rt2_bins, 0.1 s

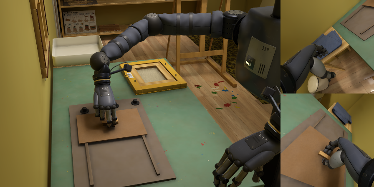R 624 -140 35, 0 0 -100, 13 99 0, 23, tips 15 28 124, 24 65 126, 6 66 125, -10 40 66, -22 39 60. L 471 390 173, 1 0 -100, -98 17 -1, 72, tips 15 -3 125, 21 -90 125, 4 -91 125, -12 -91 122, -28 -93 108. Camera 865 808 688, -31 -82 -48, -93 35 0

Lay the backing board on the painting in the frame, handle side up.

0 128 128 128 128 128 128 199 128 130 128 129 126 128 128 126 129 128 128 128 128 128 128 128 128 128 128 128 128 63 128 128 128 128 128 128 128 128 128 128 128 128 128 128 128
